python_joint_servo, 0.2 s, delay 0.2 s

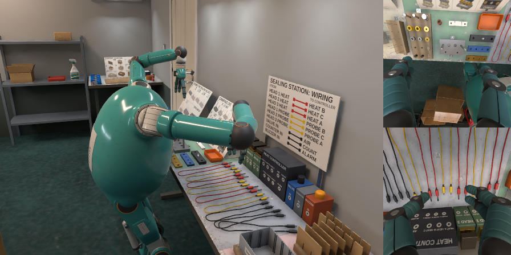R joints 81 67 -61 118 93 -91 -21, 407 -188 157, -1 4 -100, 1 100 4, 69, tips 0 -43 144, 12 43 145, -12 43 145. L joints 94 109 -53 124 -59 103 -46, 299 360 339, 0 0 -100, 0 -100 0, 126, tips 0 75 145, 12 -74 147, -12 -74 147. Torso joints 469. Base. Camera -164 -1268 733, 29 89 -34, 95 -31 1
right.servo_j([1.420, 1.164, -1.059, 2.054, 1.618, -1.586, -0.366])
right.gripper.move(0.069)
right.move_thumb(0.000, -0.043, 0.144)
right.move_index(0.012, 0.043, 0.145)
right.move_middle(-0.012, 0.043, 0.145)
left.servo_j([1.640, 1.909, -0.922, 2.163, -1.022, 1.799, -0.809])
left.gripper.move(0.126)
left.move_thumb(0.000, 0.075, 0.145)
left.move_index(0.012, -0.074, 0.147)
left.move_middle(-0.012, -0.074, 0.147)
torso.move(0.469)
base.move(0.000, 0.000, 0.000)

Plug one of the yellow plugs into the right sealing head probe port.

right.servo_j([1.381, 0.976, -1.142, 1.817, 1.486, -1.474, -0.452])
right.gripper.move(0.070)
right.move_thumb(0.000, -0.044, 0.144)
left.servo_j([1.643, 1.912, -0.919, 2.163, -1.019, 1.800, -0.810])
